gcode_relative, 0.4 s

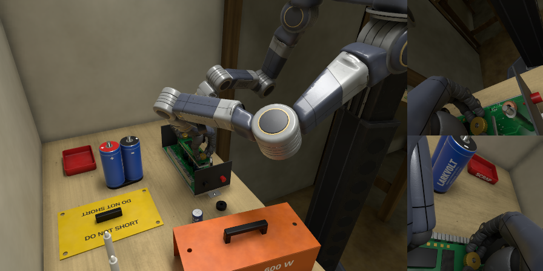R 481 -128 96, 0 0 -100, 99 -12 0, 16, tips 16 32 123, 24 62 124, 6 64 124, -10 40 64, -21 39 57. L 439 9 97, 0 0 -100, 84 55 0, 20, tips 15 -29 125, 24 -64 126, 6 -64 126, -10 -40 66, -21 -39 59. Base. Camera 563 734 611, -15 -85 -51, -99 16 3

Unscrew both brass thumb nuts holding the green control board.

T1 G91 G1 X-0.3 Y-0.2 Z-1.1 A-0.1 B0.3 C39.4 S0.0
T1 M100 (thumb) -0.5 -2.8 1.1
T1 M100 (index) 0.0 1.8 0.4
T1 M100 (middle) 0.1 1.3 1.1
T1 M100 (ring) 0.1 -0.1 -4.4
T1 M100 (little) 0.3 0.7 -2.5
T2 G91 G1 X-0.7 Y-0.4 Z-0.4 A0.2 B0.0 C39.2 S17.2
T2 M100 (thumb) -0.4 -1.1 -0.1
T2 M100 (middle) 0.0 1.0 0.6
T2 M100 (ring) 0.1 -1.1 0.0
